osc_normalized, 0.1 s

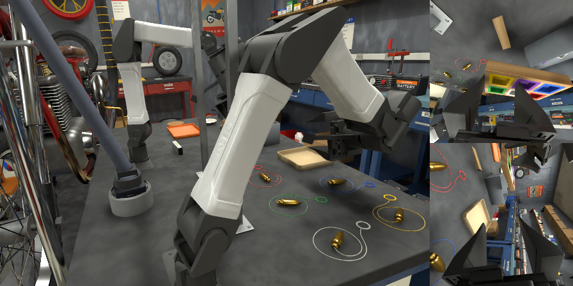R 464 -104 131, 15 97 -19, -2 19 98, 67. L 360 144 141, 33 -29 -90, 77 64 8, 60. Camera -23 -605 347, 36 87 -33, 91 -40 -6

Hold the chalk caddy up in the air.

[0.023, 0.034, 0.018, 0.091, 0.004, 0.034, -0.79, 0.041, -0.081, -0.004, -0.005, 0.015, -0.151, -0.33]
